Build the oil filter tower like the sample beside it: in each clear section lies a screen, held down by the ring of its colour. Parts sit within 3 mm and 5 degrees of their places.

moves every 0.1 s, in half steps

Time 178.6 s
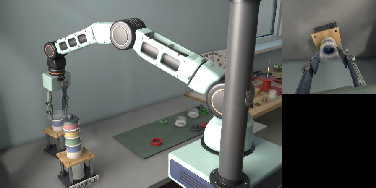C519 R406618527485598512437500423057e489530472

R500502500500500500511
hold
hold
hold
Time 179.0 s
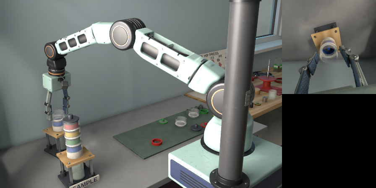C519 R406619527485598512437500422068e489530472

R500496500
R500478500
R502456501500500500497
R517446510
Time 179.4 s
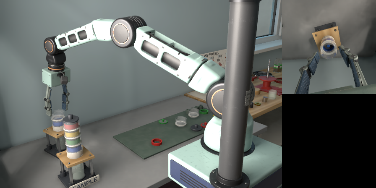C519 R407612528485598512437500422065e490529472

R537452519498500499493
R566474533
R586498542499500497493
R598508550
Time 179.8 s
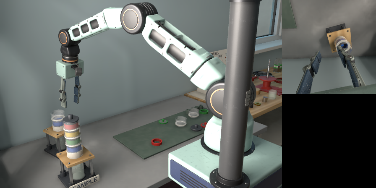C519 R422608535486598512437500422053e498519474

R595510551498500499493
R596508549
R596508549499500497493
R596508549
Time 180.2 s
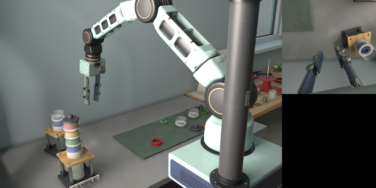C519 R443610546486598511437500422041e509511479

R596510549499500497494
R596512549
R596516549498500499495
R594522548
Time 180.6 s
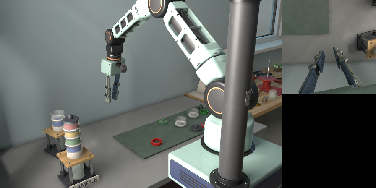C519 R464613557487599510437499422030e519508484

R594526548499500497497
R593530547
R591534547
R589542546
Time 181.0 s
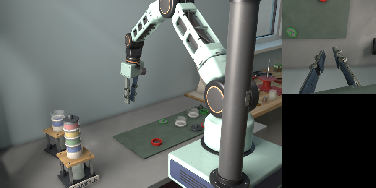C519 R485620568487599510437500422028e528510490

R587546545501500498497
R585550544
R584552543498500499500e528532535
R584554543e527538537
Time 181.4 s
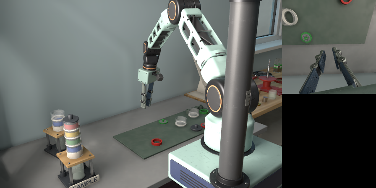C519 R503631577488599509437499422025e535516498

R582556542501500498500e533540538
R582556542
R576552540501500498497
R557548529
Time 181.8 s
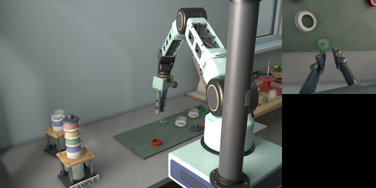C519 R521643586489599509437500422022e543526507

R532542517
R512524508
R503508503
R500498500
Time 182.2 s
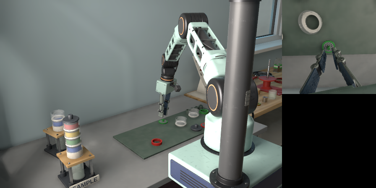C519 R523648588489599509437500422022e545530509

hold
hold
hold
R500514500
R500528500
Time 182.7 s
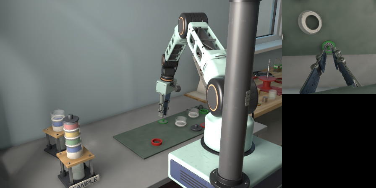C519 R523649588489599509437500422022e545530509

R500532500
R500526500
R499518502
R500510500
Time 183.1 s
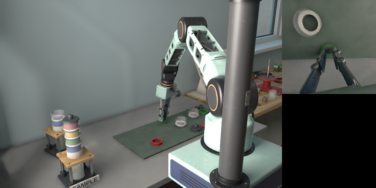C519 R523655588489599509437500422021e545534511

R500504500
hold
R500500500500500500487
hold
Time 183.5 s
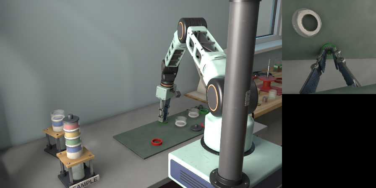C519 R523655588489599509437500422018e545534511

hold
hold
hold
hold
R496476498
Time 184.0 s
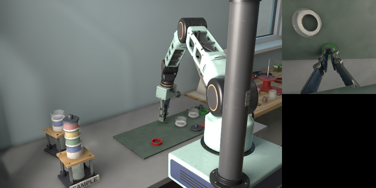C519 R523655588489599509437500422011e545534511

R491450496
R468434483
R444432469
R425436461
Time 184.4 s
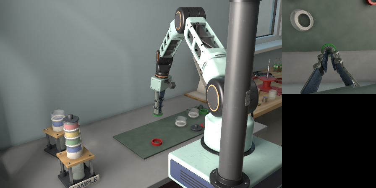C519 R514640583489599510437501422011e542525506

R422440459
R422444459
R419442460
R420444458
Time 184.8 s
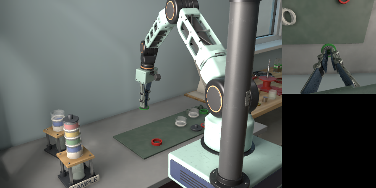C519 R497628574489599510437501422011e534515497

R420444458
R418444458
R417444459
R416450457
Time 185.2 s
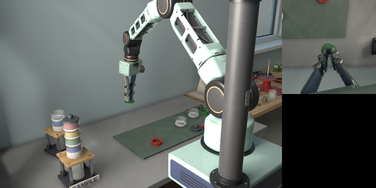C519 R479615565489599509437501422011e526510489

R415456456
R411462454
R410466456
R409472453
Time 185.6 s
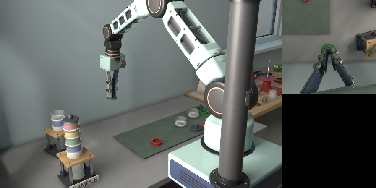C519 R459607555489599509437500422011e518508483

R407480453
R406488452
R403494453
R403498453
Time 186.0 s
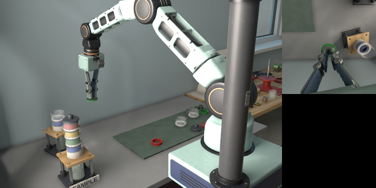C519 R439605544490599509437500422011e508512479

R407500453
R406500452
R406500452
R406500452
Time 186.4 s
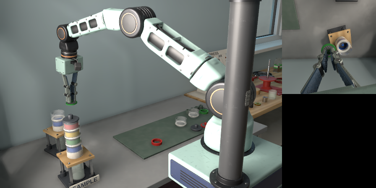C519 R418605533490599509437500422011e497522476

R413502455502500501500
R437514469
R464524483
R486518496
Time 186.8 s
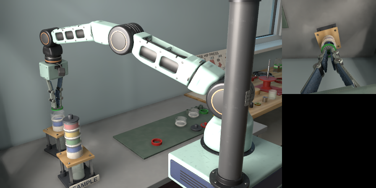C519 R406608527490599509437501422011e488534473

R496508500
R499502502
hold
R500502500
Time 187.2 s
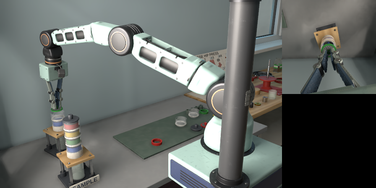C519 R406609528489599509437501422011e487535474

hold
hold
hold
R501506503
R501514503499500497500
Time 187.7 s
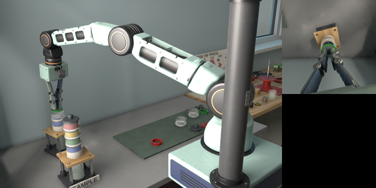C519 R406609528489599509437500422011e488535474

R500518500
R498520499
R500520500
R500524500
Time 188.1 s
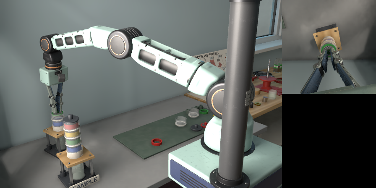C519 R406614528490599509437501422011e487538474

R500526500
R501522498
R501512498
R500504500
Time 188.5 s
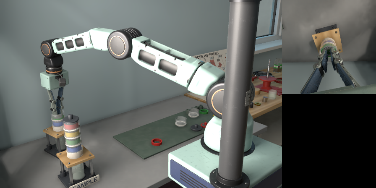C519 R406618527490599509437501422011e486538474

hold
hold
R500500500500500500505
hold
hold
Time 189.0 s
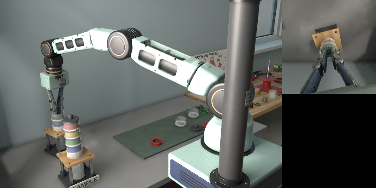C519 R406618527490599509437501422016e486538474

hold
R500496500
R500478500
R504456502500502500500
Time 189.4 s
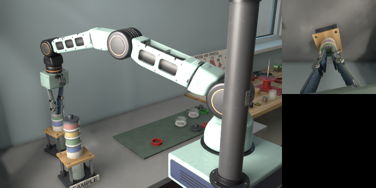C519 R406616528490599509437501422016e487538474

R518436508500504500500
R537428519500506500497
R565438530500508500500
R583454541500512500500
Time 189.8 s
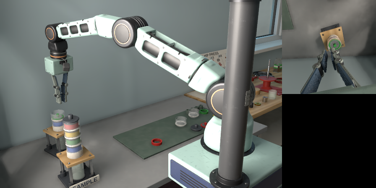C519 R414602531490599510434501425013e492527474

R592466545500514500500
R593474546500514500500
R597482547500514500500
R595488546500514500497
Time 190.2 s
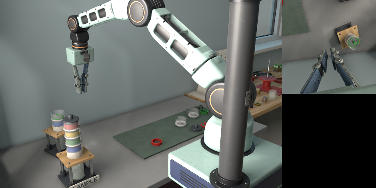C519 R434596541491599511426501432013e505512475

R597494547500514500500
R597496547500514500500
R595498546500514500500
R595500546500516500500
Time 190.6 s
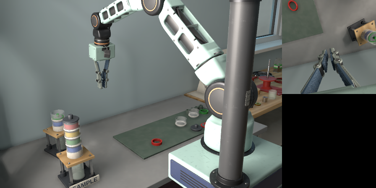C519 R455595552491599512420500441010e515505477

R597500547500516500500
R596500549500514500503
R597506547501514498503
R595512546503514499496
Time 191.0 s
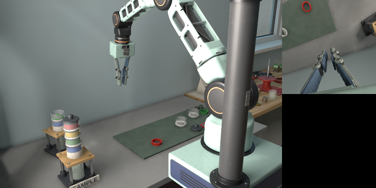C519 R477596562493599513413500450013e524502479

R595514546502514501500
R593518546500514500500
R593526547500514500500
R591532547500514500500
